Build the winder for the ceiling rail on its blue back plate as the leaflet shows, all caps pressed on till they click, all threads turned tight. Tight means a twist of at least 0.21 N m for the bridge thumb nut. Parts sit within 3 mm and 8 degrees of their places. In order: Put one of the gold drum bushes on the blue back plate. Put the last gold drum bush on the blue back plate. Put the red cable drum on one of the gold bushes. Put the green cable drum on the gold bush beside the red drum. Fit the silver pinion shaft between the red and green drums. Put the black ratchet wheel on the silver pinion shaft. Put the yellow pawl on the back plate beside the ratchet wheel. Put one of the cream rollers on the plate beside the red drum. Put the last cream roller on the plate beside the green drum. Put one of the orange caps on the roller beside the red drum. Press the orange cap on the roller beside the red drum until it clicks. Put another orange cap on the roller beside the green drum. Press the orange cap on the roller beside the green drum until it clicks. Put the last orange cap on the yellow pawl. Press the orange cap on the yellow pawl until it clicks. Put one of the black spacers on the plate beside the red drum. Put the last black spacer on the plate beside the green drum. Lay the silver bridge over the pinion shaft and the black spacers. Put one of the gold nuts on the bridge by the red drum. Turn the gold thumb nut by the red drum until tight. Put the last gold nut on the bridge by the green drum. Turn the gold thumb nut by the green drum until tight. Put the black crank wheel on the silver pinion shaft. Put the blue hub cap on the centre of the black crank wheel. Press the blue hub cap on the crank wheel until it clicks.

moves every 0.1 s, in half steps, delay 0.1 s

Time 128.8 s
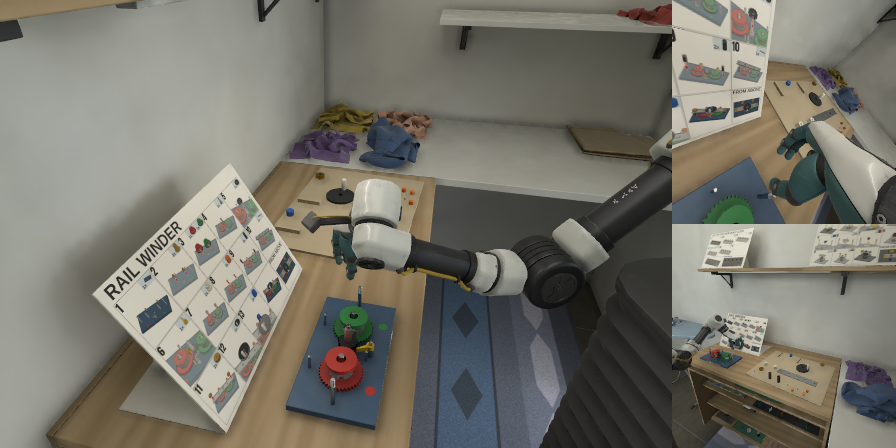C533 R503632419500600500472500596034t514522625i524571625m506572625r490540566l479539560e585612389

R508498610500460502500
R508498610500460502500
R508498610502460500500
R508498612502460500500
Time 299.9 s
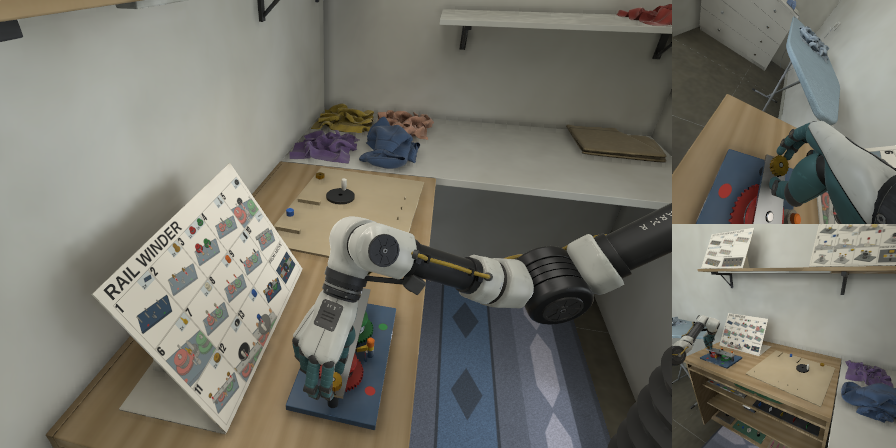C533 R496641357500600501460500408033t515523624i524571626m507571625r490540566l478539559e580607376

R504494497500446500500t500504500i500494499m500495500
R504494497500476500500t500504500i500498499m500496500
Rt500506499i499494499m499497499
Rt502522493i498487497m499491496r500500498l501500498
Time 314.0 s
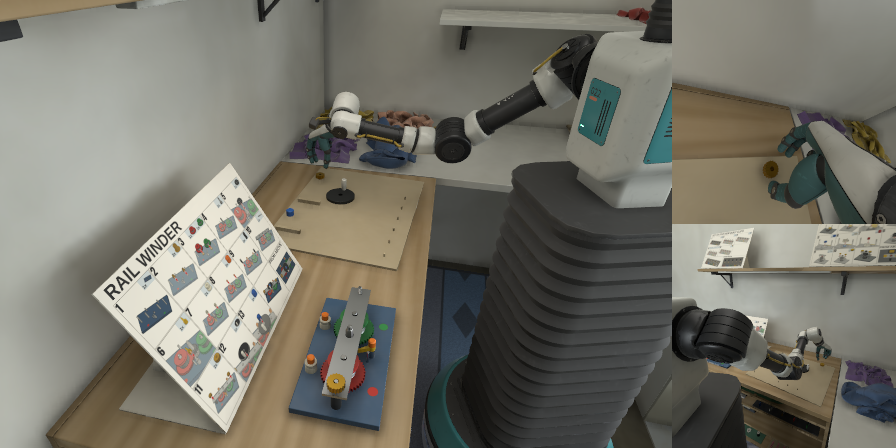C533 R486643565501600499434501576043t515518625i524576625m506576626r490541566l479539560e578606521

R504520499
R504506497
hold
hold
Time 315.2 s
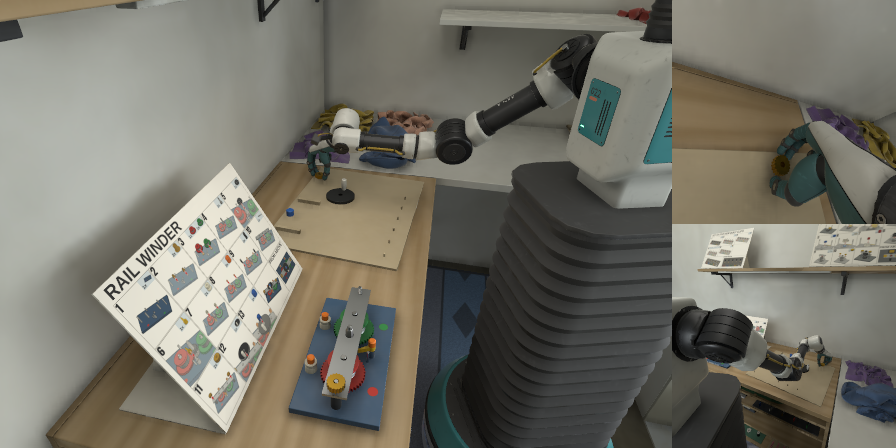C533 R485654566500600500433500574035t515522624i523572625m506572625r490541566l478539560e578607520

Rt500504500i500495500
Rt500505500i500495500m500495500
Rt500504500i500495500m500495500
Rt500504500i500497500m500498500
Rt500506499i500497499m500498499r500500499l501500499
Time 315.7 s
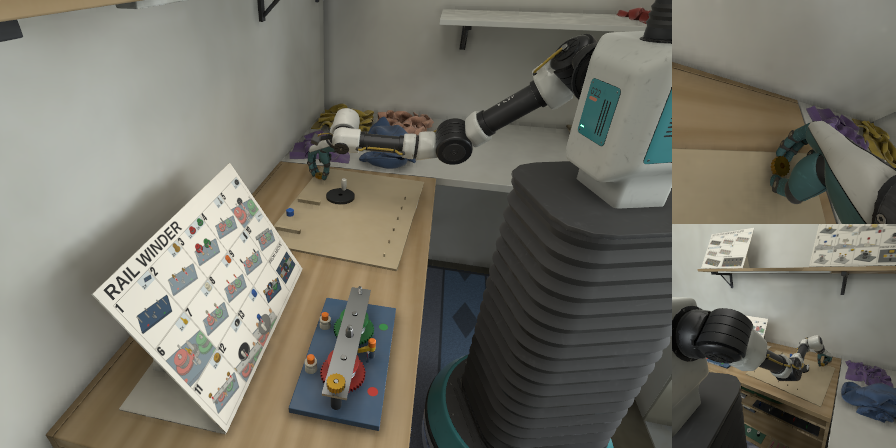C533 R485654566500600500433499574025t515526624i524566626m506567626r490541566l478539560e578607520

Rt501513496i499494498m500495497r500500497l501500497
Rt502520494i499491497m499491496
R502492500t502518494r500500497l501500497
R502472498t501516496m500491498r500500497
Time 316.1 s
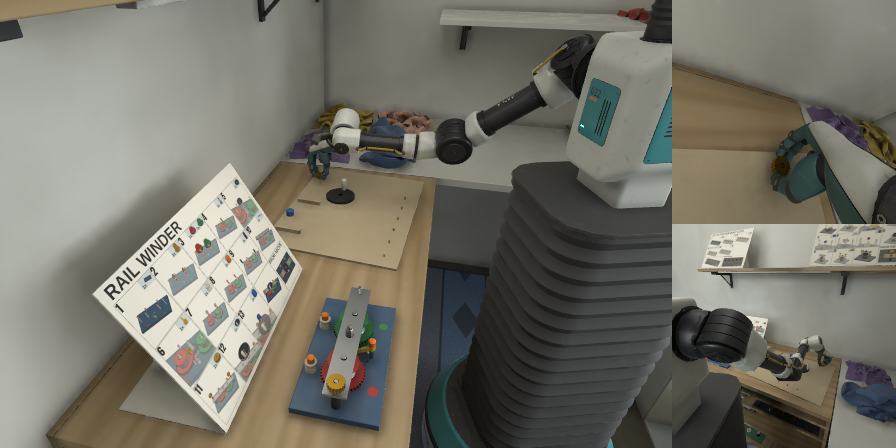C533 R485654566500600500433500574023t515528624i524566625m506566625r491540563l479539557e578607520

R502448498t501512497i499493498m500493498l500500498
R502420498r499500497l500500498
R502404500l500500498
R502410500t501514496r500501497l500501498
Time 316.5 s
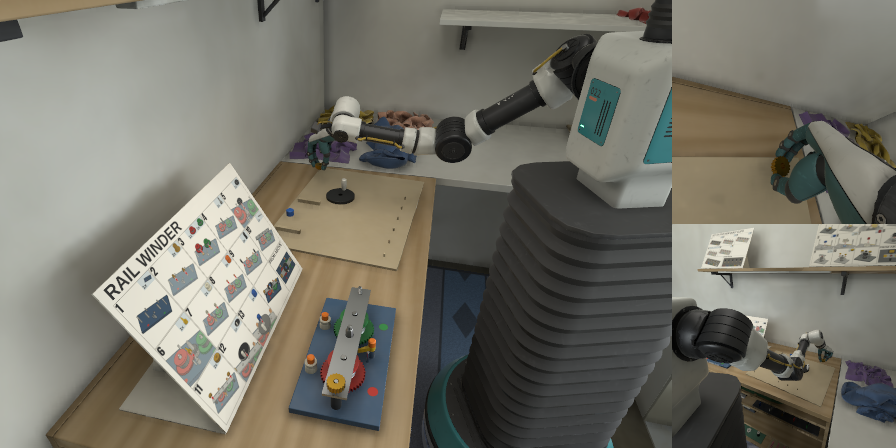C533 R485643566500600501433499574023t515528624i524565625m506566625r490540560l479540554e578606522

R504434497t501516495i499492498m500492497r500501497l500501498
R504466497t502518495i498491498m500491497l500501498
R502484498t502519494r500501498
Rl500501499
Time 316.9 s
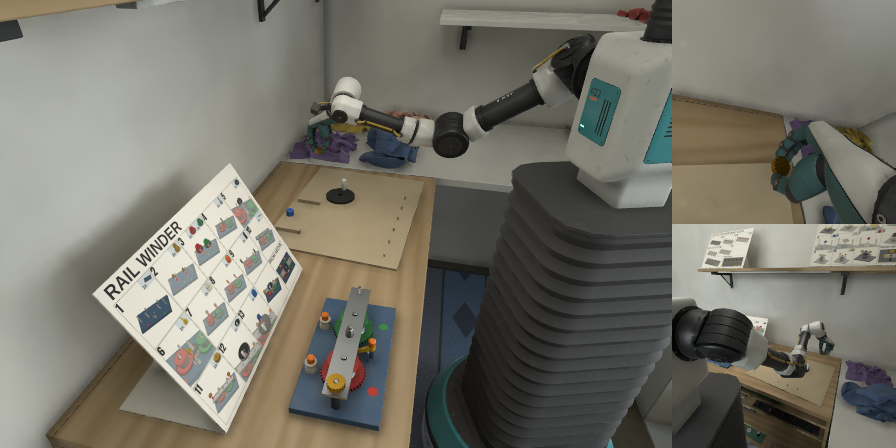C533 R485632566500600500433500574022t515528624i524565625m506566625r490541557l478541552e577603524

R502496498r500502499
hold
hold
B499503502
B498511506
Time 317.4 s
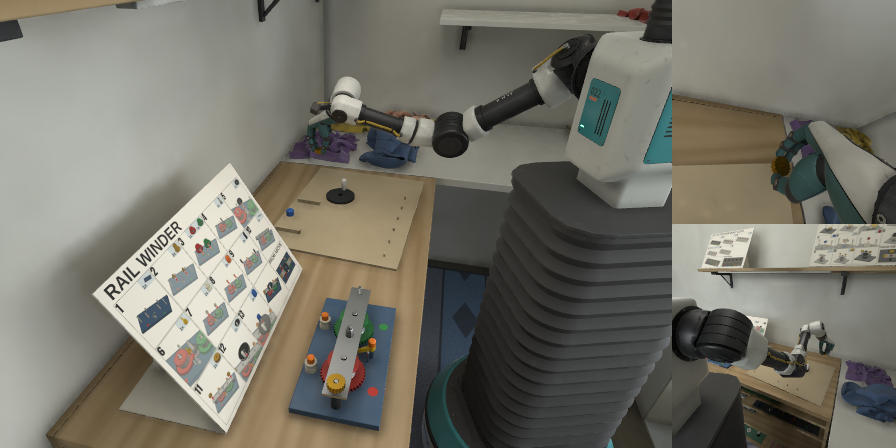C533 R485632566500600500433500574022t515528624i523566625m506566625r490543556l478542551e577603524

B496522512
B494533519
Rt501512497i499493498m500493497 B492544525
Rt501513497m500492497 B490552529
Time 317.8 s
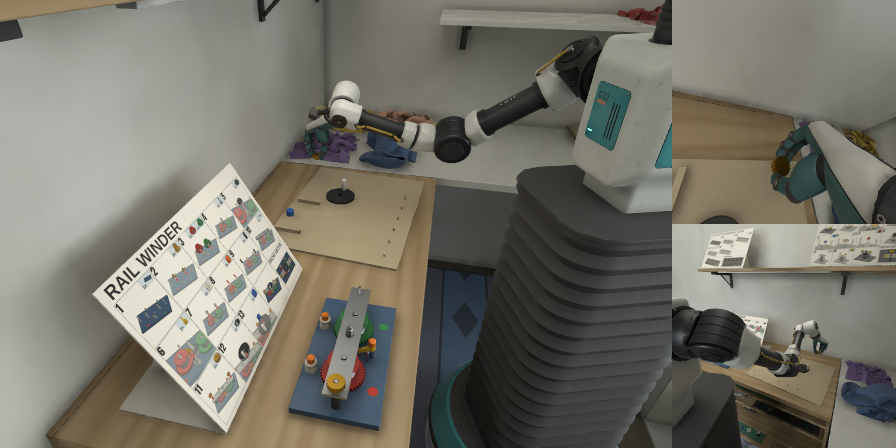C533 R483632549500600500430500571022t515528624i523566625m506566625r490543556l478542551e577604506

Rt501515496i499492498 B488557533
Rt501518495i499491498m499491497 B488559535
Rt501519494i499491497 B488561535
Rt502519494 B488559534
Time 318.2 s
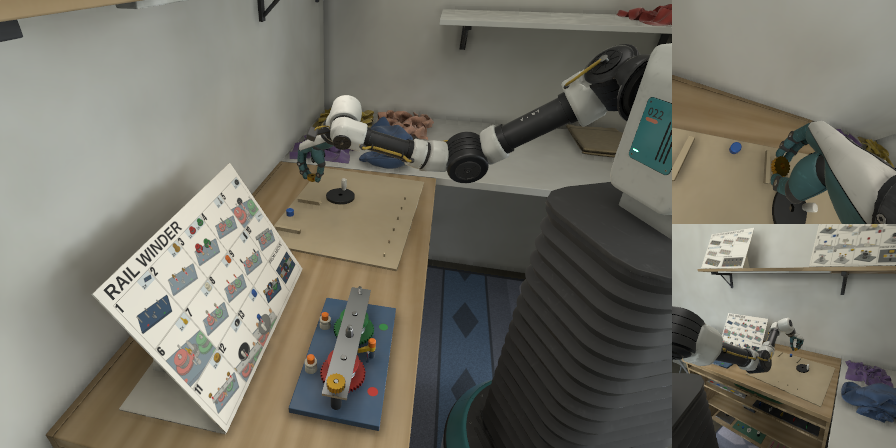C533 R482631512500600501424499565023t515528624i523565625m506566625r490543556l478542551e578604483

Rt501513496i499494498m500493497 B488555532
B490548528
B492540523
B494530517
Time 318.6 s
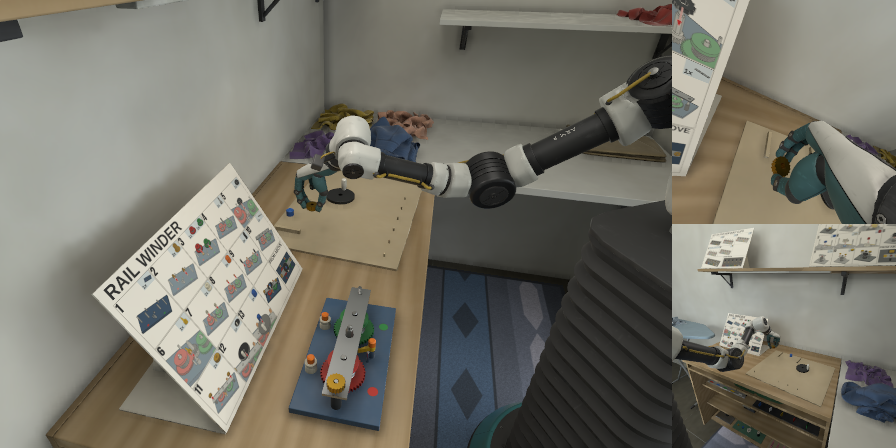C533 R484631473500600501418499557023t515528624i523565625m506566625r490543556l478542551e582603453

B497519511
hold
hold
hold
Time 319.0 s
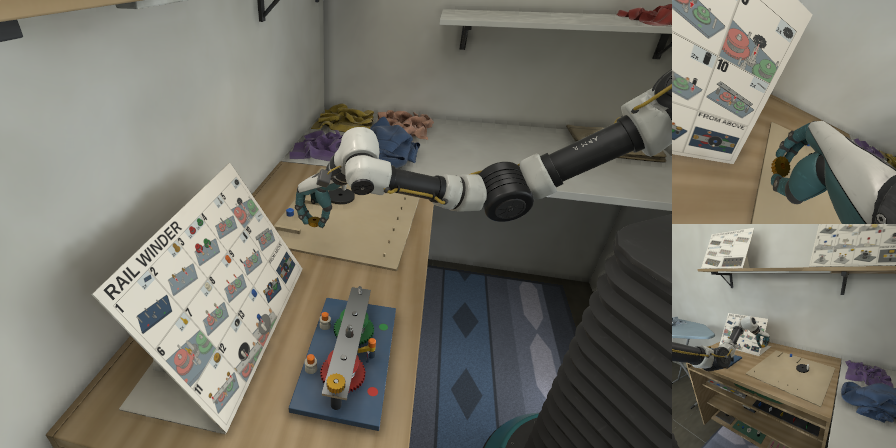C533 R485631459500600501416499554023t515528624i523565625m506566625r490543556l478542551e584603442

hold
hold
hold
hold
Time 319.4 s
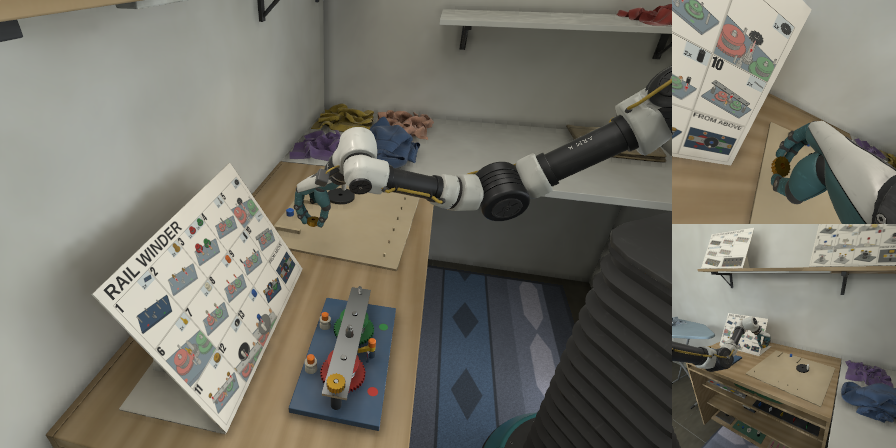C533 R485632460500600500416500554023t515528624i523565625m506566625r490543556l478542551e584603442

hold
hold
hold
R505494495
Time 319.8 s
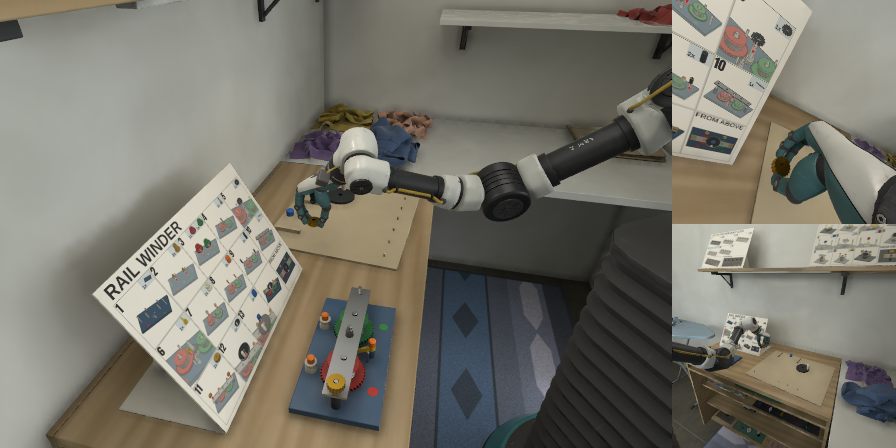C533 R485632460500600500416500554023t515528624i523565625m506566625r490543556l478542551e584603442

R512494479500494500500
R523496457500486500500
R536498432500476500500
R545496414500468500500
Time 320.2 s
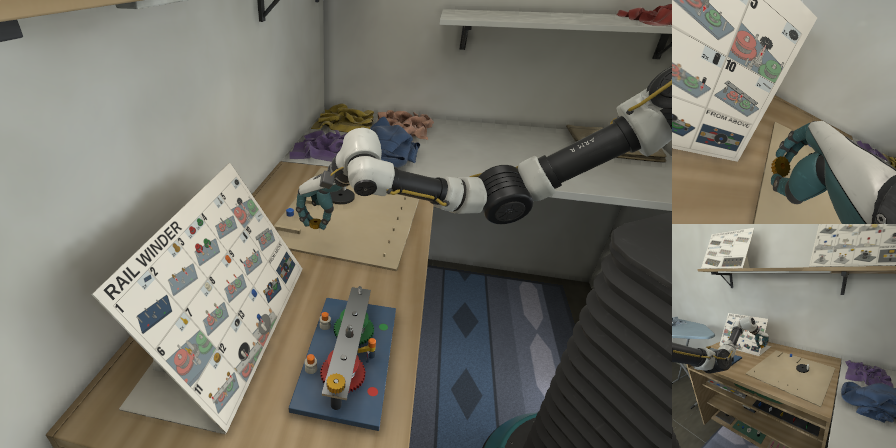C533 R488632454500600500413499549023t515528624i523565625m506566625r490543556l478542551e588608441

R552496405500466500500t502514496
R551496401500466500500t502516495i499492498m500492497
R551496399500464498500t502518495m500491497
R551496399500464498500t502519495i499491498
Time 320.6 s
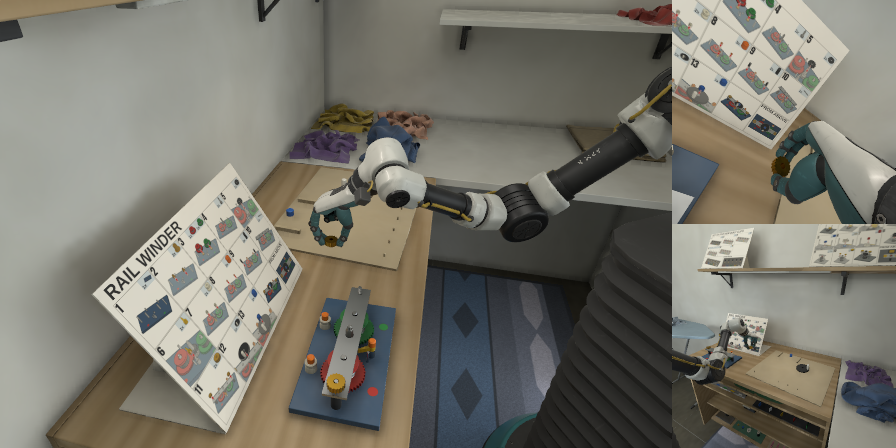C533 R496632437499600501404499529023t515528624i523565625m506566625r490543556l478542551e594615437

R549496403500466498500i499491497
R548496410498468500500
R538496428498474500500
R526498453500482498500
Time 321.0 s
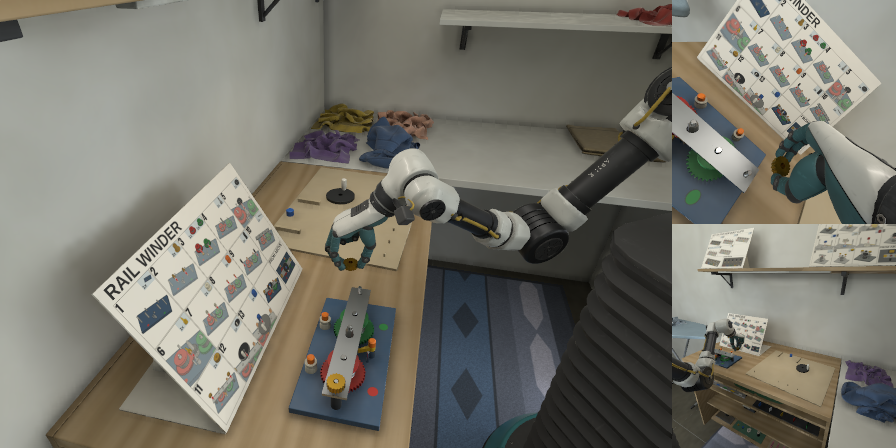C533 R506631417499600500400499505022t515528624i524565625m506566625r490543556l478542551e601620427

R514496475
hold
hold
hold
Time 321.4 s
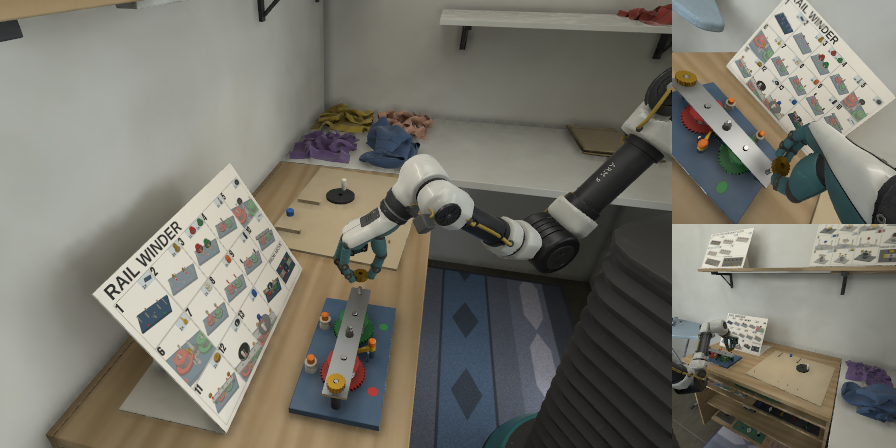C533 R510632410500600500400500497022t515528624i524565625m506566625r490543556l478542551e603621423

R502506500
R502514500
R502520500
R502518500498500502500
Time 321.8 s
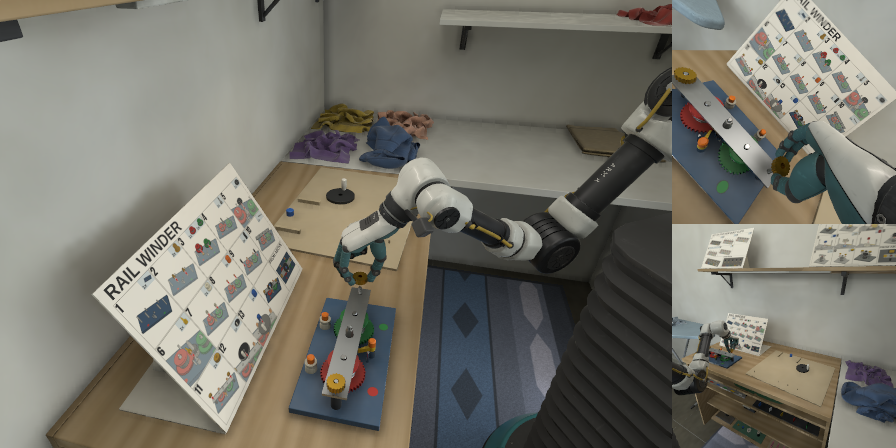C533 R510635411500600500400500497022t515528624i524565625m506566625r490543556l478542551e604622423

R504516499
R504512499
R502504500
Rt502513496i499494498m500493497
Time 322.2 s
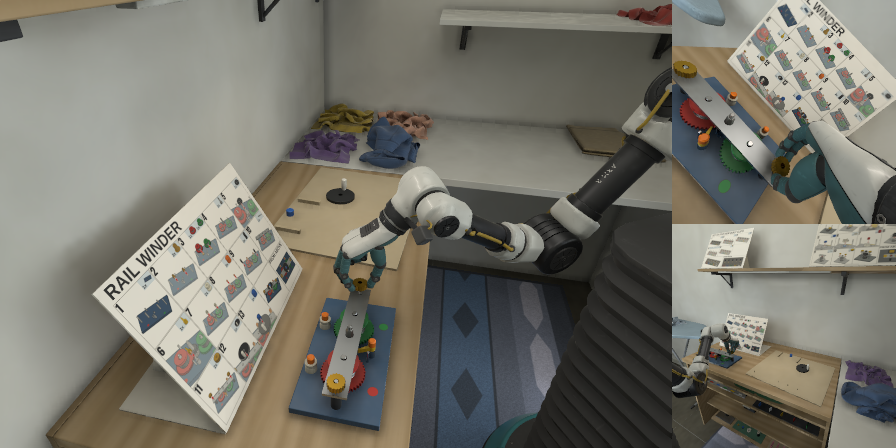C533 R510638411500600499400500497022t515528624i524565625m506566625r490543556l478542551e606623424

hold
hold
R502504500
R502512500
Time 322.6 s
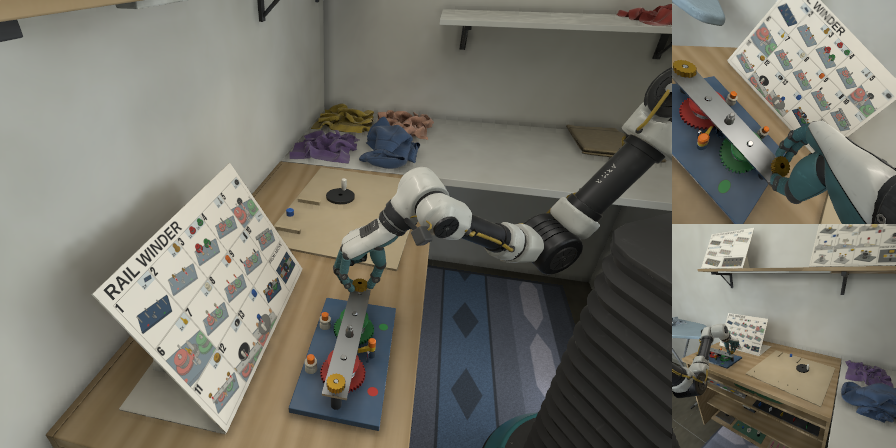C533 R510638411499600499400499497023t516527624i524565625m507566625r490543556l478542551e606623424

R504510497
hold
Rt501516496
Rt501518495i498493498m499492497
Rt502524492i498489497m499489496
Rt504536485i497483495m499483493r499500501
R502500500500502500500t505540481i497481493m499481491r499500500
R502500500500520500500t505540481i497480493
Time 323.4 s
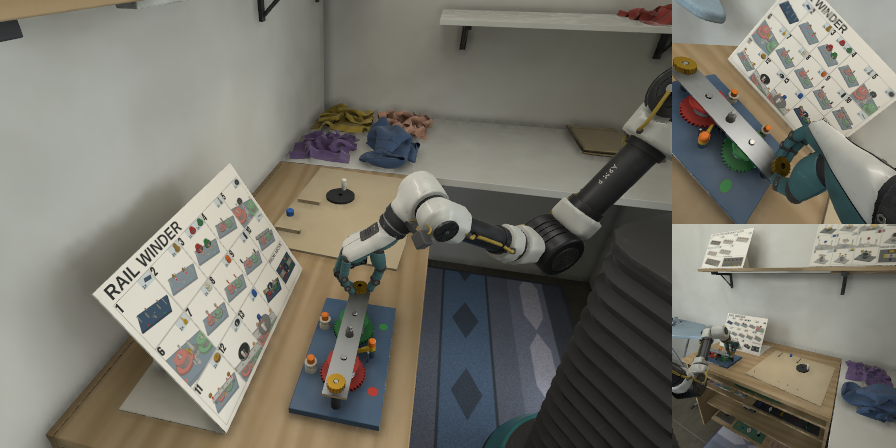C533 R510640411499600499400499497021t516528624i523564625m506565624r490543556l478542551e606623424

R502500500500544500500t504539482i498481493m499482492
R502500500500570498500t503536484i499482494m500483493
R504500499500588498500t503533486i499484495m500484494
R504500499502596500500t502530488i498486495m500486494
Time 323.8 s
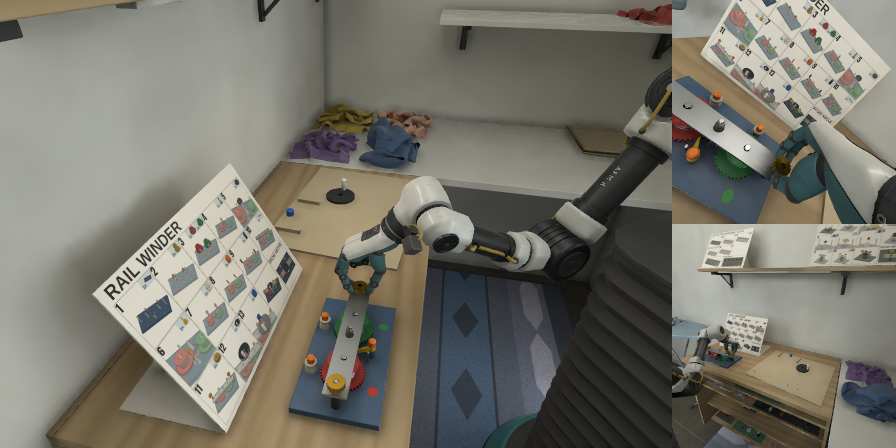C533 R510640411500600499406500533021t516529624i524564625m506565625r489543556l478542551e605622414

R504500497502596500500t502526490i497488496m499487495
R504500497502598498500t501524492i497489497m499488496
R506500499500598498500t502522493i498490497
R506500499500598498500m500489496
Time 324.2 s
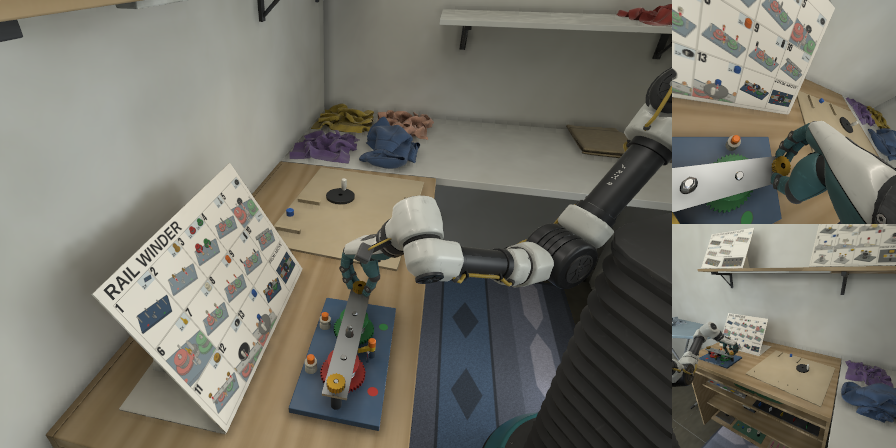C533 R510640411499600499448500586022t515529624i524565625m506566625r489543556l478542551e597613404

R506502497500596498500t501521493
R506500497500582498500
R508500497500560498500t501522493i498489497
R508500497500534498500t502524492i498488496m499487495
